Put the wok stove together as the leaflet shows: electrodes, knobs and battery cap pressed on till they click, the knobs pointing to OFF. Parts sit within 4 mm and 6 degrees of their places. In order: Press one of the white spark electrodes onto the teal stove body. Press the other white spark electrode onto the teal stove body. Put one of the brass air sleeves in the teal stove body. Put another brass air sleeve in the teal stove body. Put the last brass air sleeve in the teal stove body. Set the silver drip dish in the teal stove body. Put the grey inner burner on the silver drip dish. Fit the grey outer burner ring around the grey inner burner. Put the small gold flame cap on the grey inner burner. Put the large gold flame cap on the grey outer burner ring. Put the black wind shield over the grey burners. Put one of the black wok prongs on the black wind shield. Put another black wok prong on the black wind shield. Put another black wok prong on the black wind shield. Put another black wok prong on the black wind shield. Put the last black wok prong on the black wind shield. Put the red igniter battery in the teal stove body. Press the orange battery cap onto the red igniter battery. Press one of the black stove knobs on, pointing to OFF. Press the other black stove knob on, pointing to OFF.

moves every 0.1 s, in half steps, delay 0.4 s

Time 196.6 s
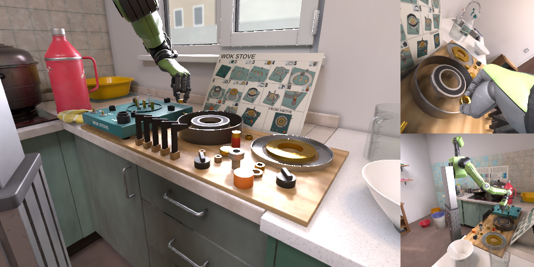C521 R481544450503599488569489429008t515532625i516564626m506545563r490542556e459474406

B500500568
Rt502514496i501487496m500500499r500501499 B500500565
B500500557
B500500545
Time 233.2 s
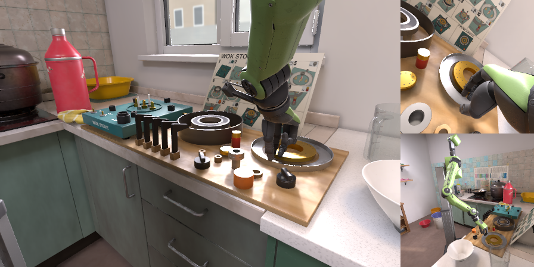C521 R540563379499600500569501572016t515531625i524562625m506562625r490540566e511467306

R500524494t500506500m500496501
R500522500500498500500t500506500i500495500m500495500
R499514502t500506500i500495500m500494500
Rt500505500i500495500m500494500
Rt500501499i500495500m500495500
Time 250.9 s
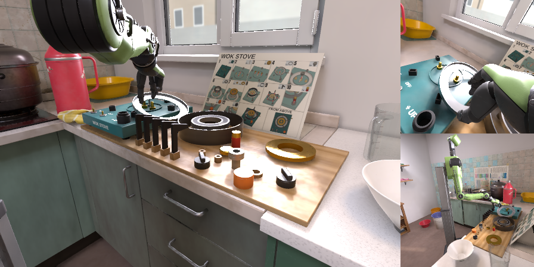C521 R452540443476595521534488593054t515520625i519605624m506575626r490540566e458491336

Rt500503499i499500500m500498499r500500499
Rt501515495i499493502m500492496r500501498
Rt500501500i500495502m501500500r500501500
Ri500493502r500500501
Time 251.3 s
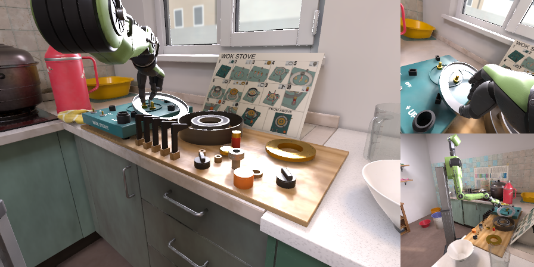C521 R452540443476595521534488593042t515528625i519607624m506563626r490540566e458491336

Ri500493501
hold
Ri499496500m500501500
Ri499497500
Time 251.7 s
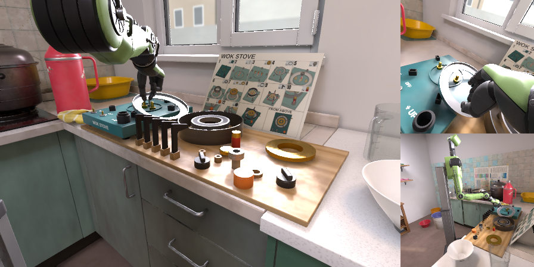C521 R452540443476595521534488593028t516538622i518603625m506558623r490541565e458491336

Ri499497500
Ri500497500
Ri500497500
Ri500497500
hold
Ri499497500
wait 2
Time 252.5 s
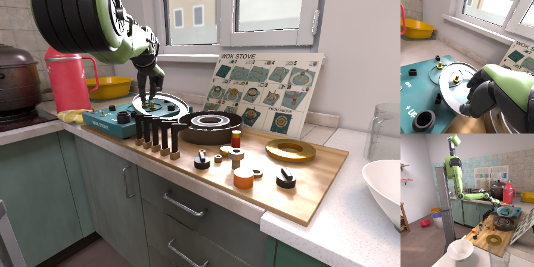C521 R452540443476595521534488593030t515531625i519591626m506562625r490540566e458491336

Ri500498500
Ri500498500
Ri500498500
Ri499498500
Ri499498500
Ri499498500
Ri500498500
Ri500498500
Ri500498500
Ri499497500
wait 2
Ri500498500
hold
Ri500497500
hold
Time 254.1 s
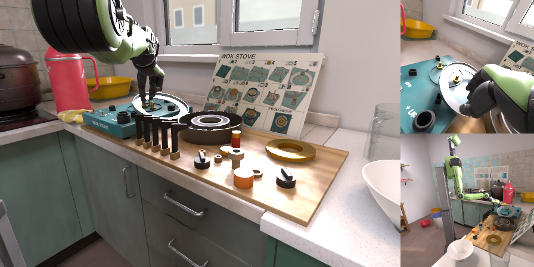C521 R452540443476595521534488593026t515531625i519583626m506562625r490540566e458491336

hold
Ri499497500
Ri499497500
Ri499497500
Ri499496500
R500502500i499495500
Ri499495500
R500502500i500493500
R501502502i500491500
R501504502t500503499i499496500m501500500
R500504500t502517494i498497498m500493497r500500498
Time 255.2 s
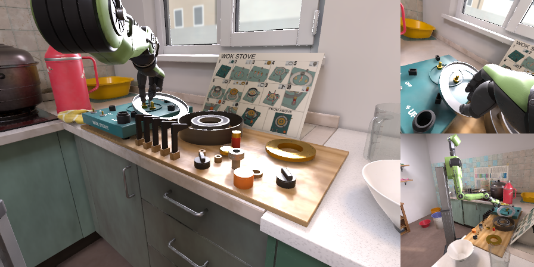C521 R452540443476595521534489593023t515531625i518577626m506561625r490540566e458491336

R500504500t500499500i499498500m500501501r501500500
R500506500t500503499i499498499m500499499r500500499
R500506500t501508497i499495498m500495498r500501498
R500504500t502519492i499491496m499491495r500500497
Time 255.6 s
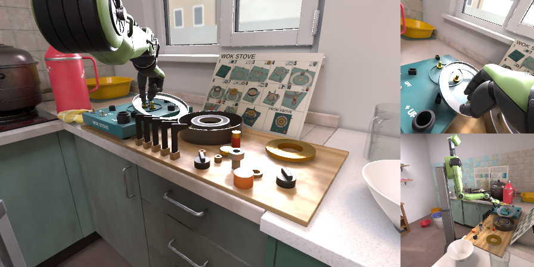C521 R453541443476595521534488593018t515533624i519571626m506561625r490540566e458491336

R500504500t502514494i499493498m499494497r500500497
R500506500t500505498i499498499m500498499r500500497
R500506500t499497502i500502501m500501502r500500497
R500506500t498481507i500505503m500509505r500500504
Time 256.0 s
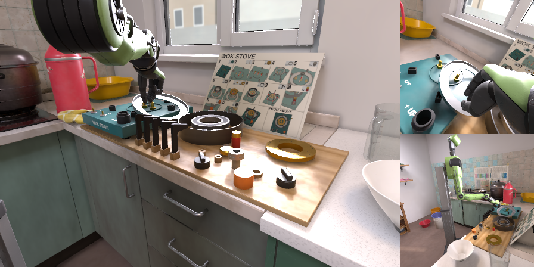C521 R453542443476595521534488593002t516543621i518565624m506556623r490541564e458491337

R500506500t498482506m500509504
R500506500
R500506500
R500508500m501501500
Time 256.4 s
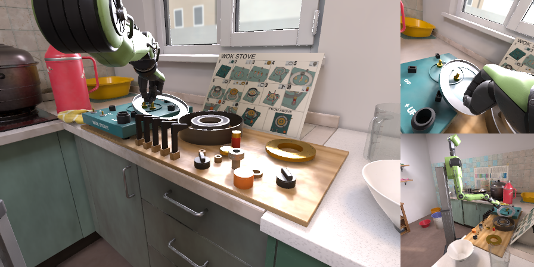C521 R453543443476595521534488593000t517549619i517563624m505554622r490541561e458491337

R500508500
R500508500
R500508500m501500500
R500508500
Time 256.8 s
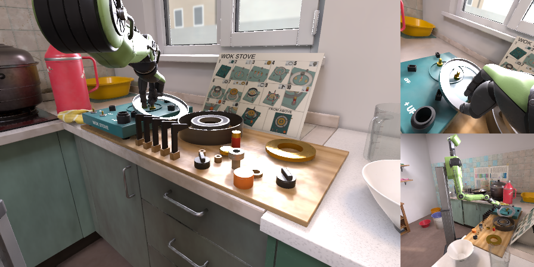C521 R453544443476595521534488593018t515532624i517567626m505562625r490541566e458491337

R500508500
R499508498
R499508498
R500508500
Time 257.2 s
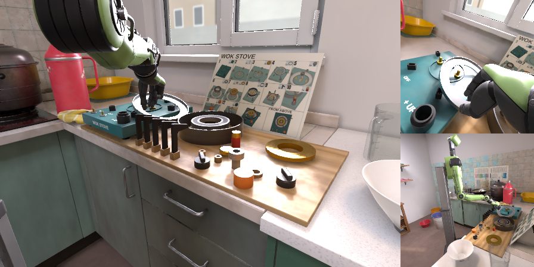C521 R453546443476595521534488593018t515532624i518567626m506562625r490541566e458491337

R502508499
R502510499
R499508498
R500502500
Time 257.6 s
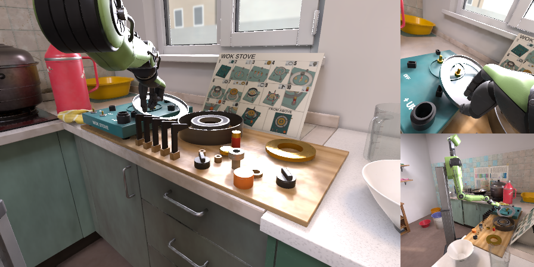C521 R453548443476595521534488593018t515532624i518567626m506562625r490541566e458491337

hold
hold
hold
R500490500t500495500i500504500m501505500
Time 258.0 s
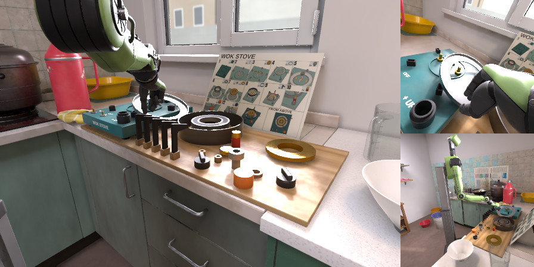C521 R453550442476595521534488593018t515532624i518567626m506562625r490541566e458491338

R500480500t500487500i499512500m501513500
R500468500t500486500i499514500m500514500
R500458500
R500464500
R499476498m501501500
R498488499
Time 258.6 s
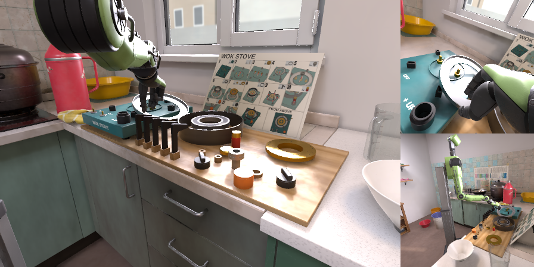C521 R453547442476595521534488593034t515524625i518575626m506570625r490541566e458491337

R498496501
hold
hold
hold
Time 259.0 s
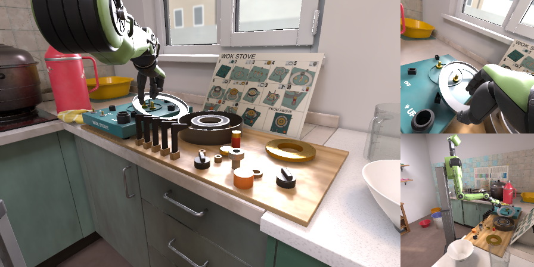C521 R453540442476595521535488593047t515517624i518582626m506577625r490541566e459491336

Rt500497501i499504501m500496498
Rt500488501i497513500m499481488
Rt500479500i495522497m499469468
Rt500476498i494522495m500473460
Rt500483497m501487468
Rt500491498i497506497
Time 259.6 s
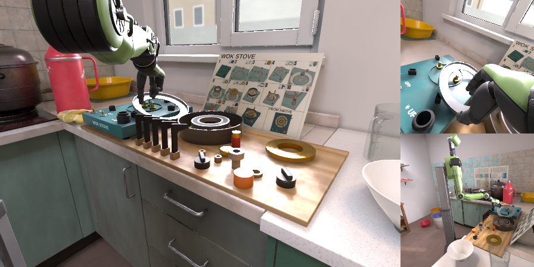C521 R453540442476595521534488593050t515515625i517584627m506575624r490541566e458491336

Ri499501499
Ri501500501m500500495
Ri502499501m500500495
hold
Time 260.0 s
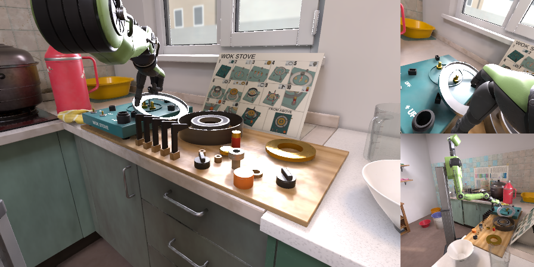C521 R453540443476595521534488593071t515490623i511608622m506544581r490541566e458491336

Ri502498501
Ri502501500m500500504
Ri505501500m499505522
Ri506502500m499528544
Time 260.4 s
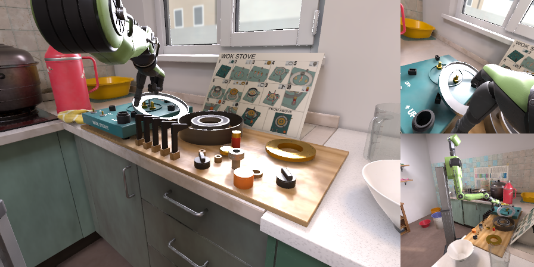C521 R453540443476595521534488593073t515487623i512608622m506544576r490541566e458491336

Ri506500500m500552543
Ri502500500m501551526
Ri503500500m501536506
Ri503500500m501517500
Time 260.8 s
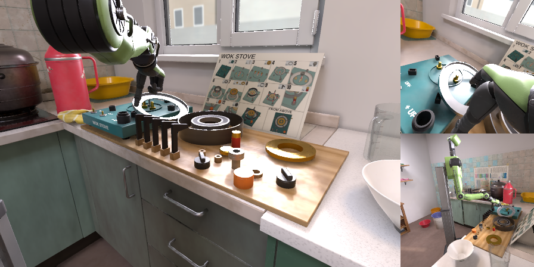C521 R453540443476595521534488593073t515488623i517606624m505545589r490541566e458491336

hold
Rt500503501i501496501m500499500
R500502500t500506502i500494503m500495501
R500506500t500503501i500494501m500497500
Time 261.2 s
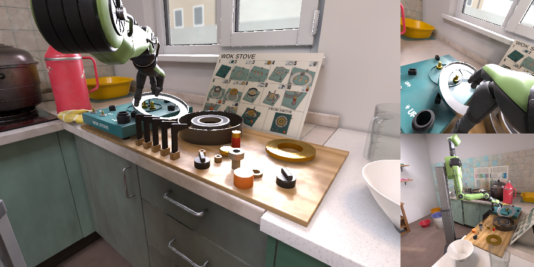C521 R453540443476595521534488593096t515488623i521606624m506599626r490541566e458491336

R500508500t500503501i500497501
R501506502t500510502i500494501m500495500r500500499
R500506500t500503500i500497500m500497500r500500501
R500506500t500502499i500497499m500495500
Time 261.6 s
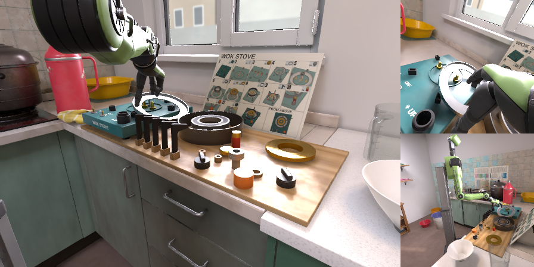C521 R453540442476595521534488593095t515491624i523602625m506602626r490541566e458491336

R500508500t500500499i500498499m500495500r500500501
R500506500t500503500i500496500m500495500
R500506500t500505500i500494500m500495500
R500506500t500508500i500494500m500495500
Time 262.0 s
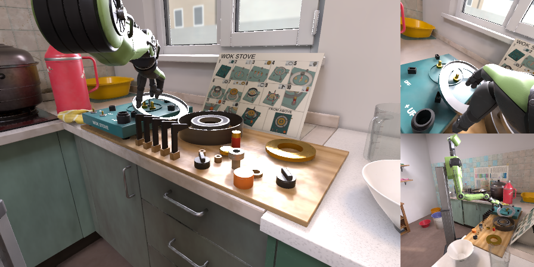C521 R453541443476595521534488593084t515498626i523596626m506599625r490541565e458491336

R500506500t500509500i501495500m500495500
R500506500i501495500m500495500
R500506500i500495500m500495500
R500506500t500503500i500495500m500492500
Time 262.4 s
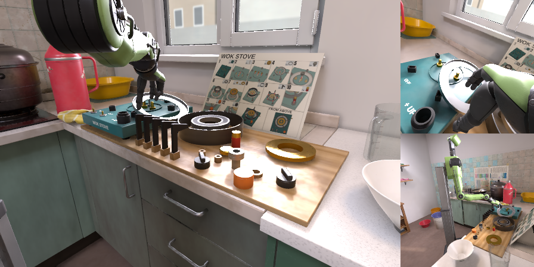C521 R453543443476595521534488593075t515501625i523590625m506592625r490541566e458491336

R500506500t500503500i500495500m500495500
R500506500t500507500i500495500m500495500
R500506500502500501500t500509500i500495500m500495500
R500506500t500506500i500495500m500495500
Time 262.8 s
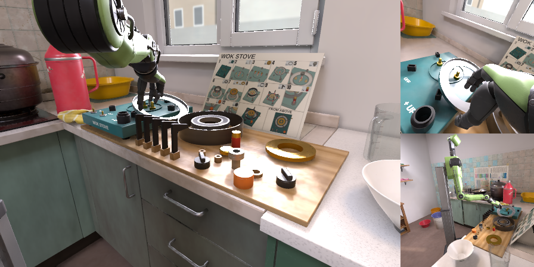C521 R453545443476595521534488593061t515508625i524584625m506586625r490541566e458491337

R500508500500500500500i500495500m500495500
R500508500t500507500i500495500m500495500
R500506500t500504500i500495500m500495500
R498506501t500507500i500495500m500492500
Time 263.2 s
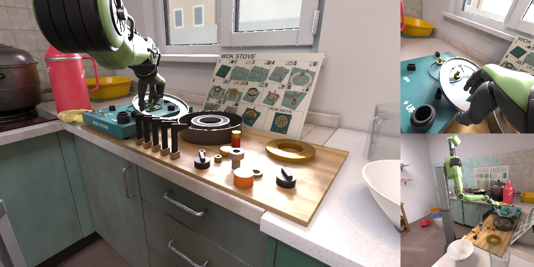C521 R453546443476594522535488593047t515516625i524578625m506579625r490541566e458491337

R498506501i500495500m500495500
R500506500t500505500i500495500m500495500
R500506500t500505500i500495500m500495500
R500506500t500505500i500495500m500495500
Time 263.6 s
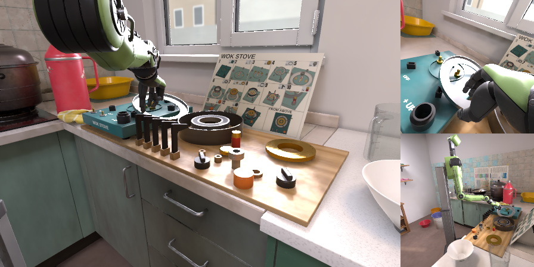C521 R453547443476595522535488593036t515521625i524572625m506573625r490541566e458491337

R500506500t500507498i499497499m500497499r500500499
R499506498t501518495i499491498m500492497r500500497
Rt500505498i500498499m500498499r500500499
Rt501510497i499495499m500495498r500500498
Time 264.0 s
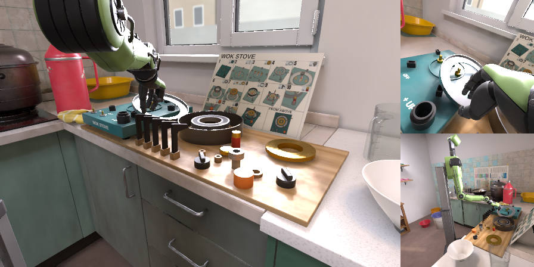C521 R453549443476595522535488593022t515528625i524565625m506565625r490541566e458491337

R500500500t499491503i501504502m500503502r500500502
hold
Ri501504501m500504502
R501502502
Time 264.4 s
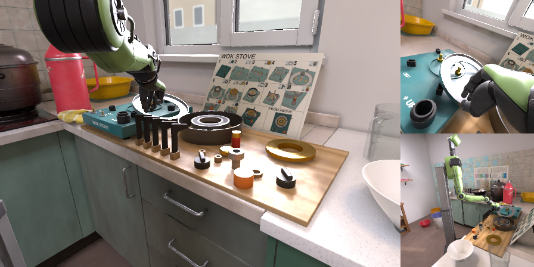C521 R453550442475595522535488593005t516539622i523559624m506559624r490541565e458491337

R499504502
R498504501t500499500
R498504501
R498506501
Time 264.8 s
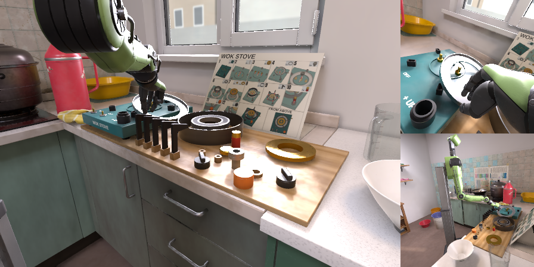C521 R453550442475595522535488593015t515532624i524562626m506562625r490541566e458491337

R499506502
hold
hold
R499500498
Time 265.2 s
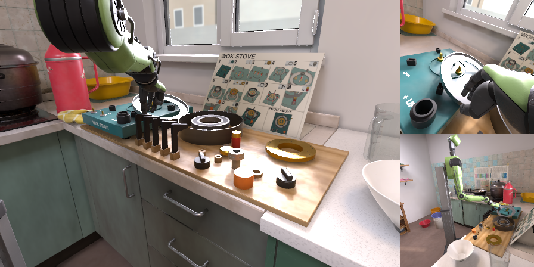C521 R452551443475595521535488593017t515531624i524563625m506563625r490541566e458491338

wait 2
R498506501
R497512503
R497514505501500502500
R497510503
R496508501
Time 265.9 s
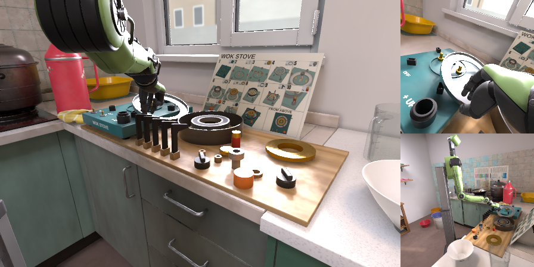C521 R452552443475594522535488593017t515531624i524563625m506563625r490541566e458491338

R497506503
hold
hold
Rt500505500i500496500m500496500
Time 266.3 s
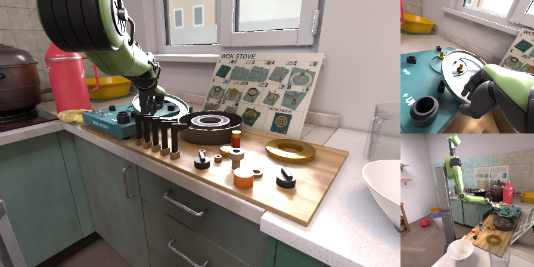C521 R452554443475594522535488593017t515531624i524563625m506563625r490541566e458491340

Ri500495500m500495500
Rt500505500i500495500m500495500
Rt500505500i500495500m500495500
Rt500505500i500495500m500495500
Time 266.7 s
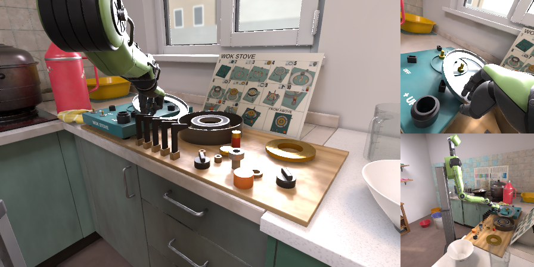C521 R451555444475594522535488593016t515531624i524563625m506562625r490541566e457491340

Rt500505500i500494500m500495500
Rm500499500
R499502498498500501500t501513495i498494497m500494496r500500498
Rt503525488i496489494m499488493r500500497
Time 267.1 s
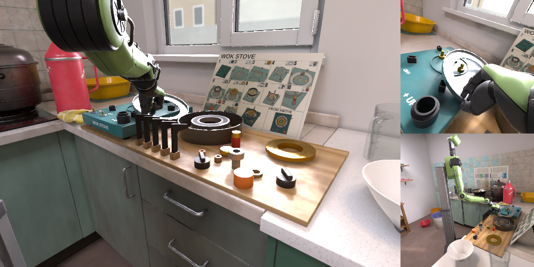C521 R451555444475594522535488593004t515538625i524556626m506556626r490541566e457491340

Rt505533481i495484491m499484490
Rt505532483r500500497
Ri499484493m500483491r500500497
Rm501484491
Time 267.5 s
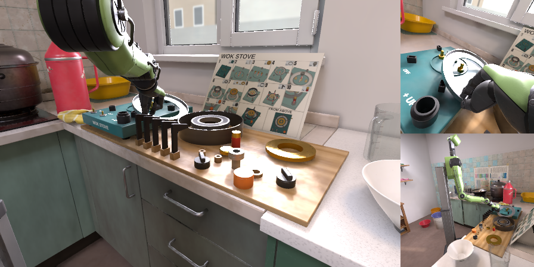C521 R451555444475594521535488593000t515540625i524554626m506554625r490541565e457491340

Rt507532483r500500497
R502494499
R502486499
R502478499499500498500t504532483r500501497
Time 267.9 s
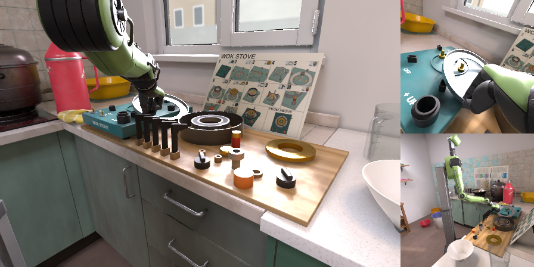C521 R451555444475594521535488593000t513541624i518553624m504554625r490541561e457491340

R504470501
R507458502495498497500
R510450506493498496500m497484491r500501499
R510444507490498494500
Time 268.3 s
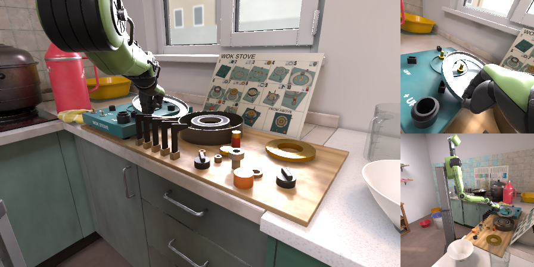C521 R451553444475594521535489593000t515541624i520553625m508553625r490541559e458491340

R511440509488498495500
R510438514488496495500
R511438516488496493500t503530484i499482491r500501500
R509438516488496495500
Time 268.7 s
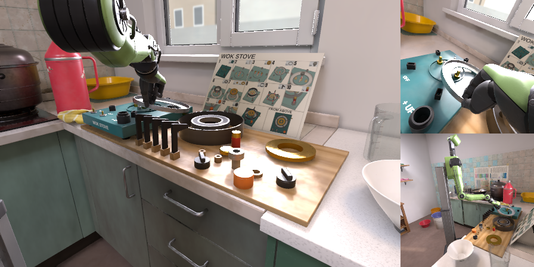C521 R453544444477596517533492594000t515542623i520554625m507554625r490542556e458491339

R504440515489496497500
R499442513493498498500t498530484i493486493
R496444509498498499500
R493448504498498501500t498529485m498482489
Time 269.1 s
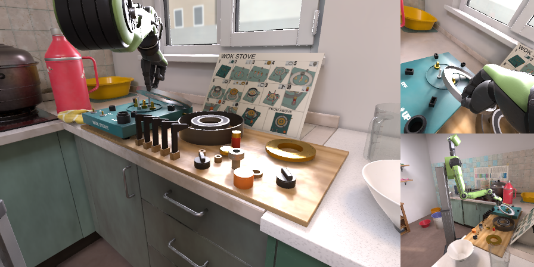C521 R456531446481598507531499595000t518543623i526555626m506554625r490543556e460490345

R494456502i495482492
R497466503t498526486i496479491
R499478502500500500500i497477490
Rt497525487i500475489
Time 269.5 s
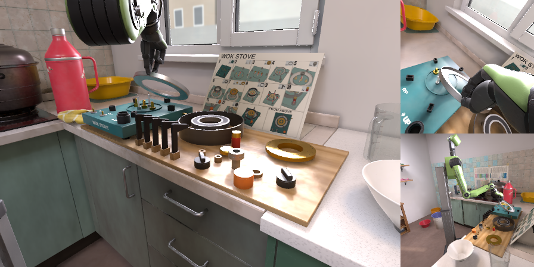C521 R456518449482598502529504596000t518544623i524557626m506555626r490543556e460489352

Ri501475488m499485491
R499498498t495526486i498476488
Rt494527486i497479490
Ri496481492
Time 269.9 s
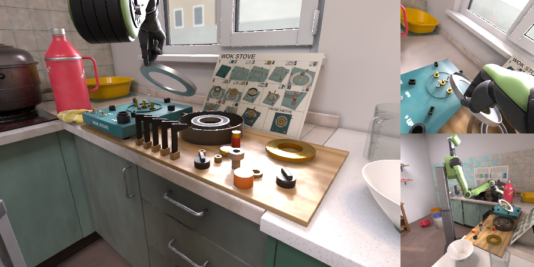C521 R455512449482598501529505596000t519545623i519558626m506552624r490543556e460488355

R501500502501498498500
R497500505501496498500
R494500510501494498500t495528485i493485493m501482488
R491500513501494498500t498528485i493489495m500479487
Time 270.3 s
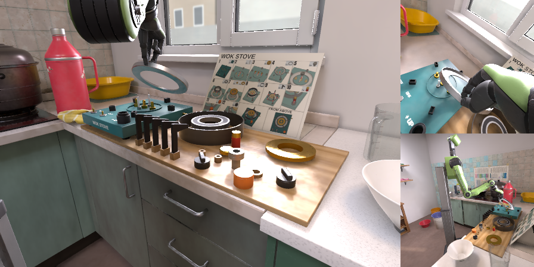C521 R455512449482598501529505596000t518544623i524555626m504554626r490543556e460488355

R490500515501490496500t500527486i494488494m500478486
R486500518501488496500i495484493
R482500524500484494500t501525487i495483492
R477498529502480493500
